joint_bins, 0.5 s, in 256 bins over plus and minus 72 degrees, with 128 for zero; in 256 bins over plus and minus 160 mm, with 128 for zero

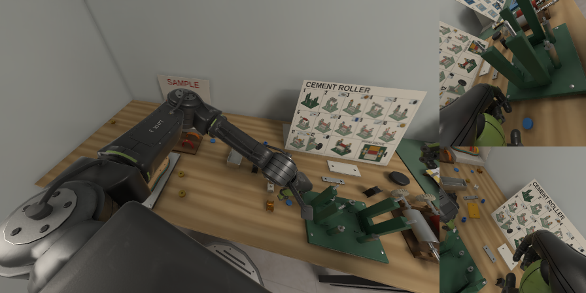R joints 83 70 -57 106 98 -79 -5, 459 -301 252, 0 -1 -100, 76 65 -1, 10, tips 17 29 106, 17 65 108, 7 44 74, -10 40 66, -21 39 60. L joints 85 17 -103 114 46 -59 66, 388 -81 37, 0 0 -100, -70 72 0, 17, tips 17 -25 107, 17 -69 108, 7 -44 74, -10 -40 66, -21 -39 60. Torso joints 368. Base. Head 29 49. Camera 91 35 534, 58 32 -75, 48 -88 0

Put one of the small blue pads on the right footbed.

128 128 128 128 128 128 128 28 128 128 128 128 128 128 128 128 128 128 128 128 128 128 128 123 126 126 126 122 128 130 45 128 128 128 128 128 128 128 128 128 128 128 128 128 128 128 128 128 128 128 128 128
